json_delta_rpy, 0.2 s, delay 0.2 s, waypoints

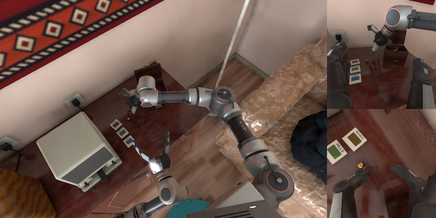R 749 -42 801, 29 43 -86, 91 -41 10, 35, tips 0 -27 145, 23 103 129, 0 26 147, -23 100 131. L 473 -28 924, 97 -23 -3, -23 -97 0, 126, tips 0 76 145, 23 -74 147, 0 -74 147, -23 -74 147. Camera 188 72 1748, 41 -25 -88, -56 -83 -3

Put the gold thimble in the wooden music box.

{"right": {"position": {"x": -30.5, "y": 14.3, "z": -3.8}, "rotation": {"roll": 2.5, "pitch": -0.5, "yaw": -4.5}, "thumb": {"thumb_x": 0.0, "thumb_y": -0.5, "thumb_z": 0.0}, "index": {"index_x": 0.0, "index_y": -0.5, "index_z": -0.1}, "middle": {"middle_x": 0.0, "middle_y": 0.3, "middle_z": 0.2}, "ring": {"ring_x": 0.0, "ring_y": 2.5, "ring_z": -2.6}}, "left": {"position": {"x": 0.5, "y": 0.1, "z": -0.2}, "rotation": {"roll": 0.0, "pitch": 0.0, "yaw": 0.1}, "thumb": {"thumb_x": 0.0, "thumb_y": -0.2, "thumb_z": -0.5}, "index": {"index_x": 0.0, "index_y": -0.1, "index_z": 0.0}, "middle": {"middle_x": 0.0, "middle_y": -0.1, "middle_z": 0.0}}}
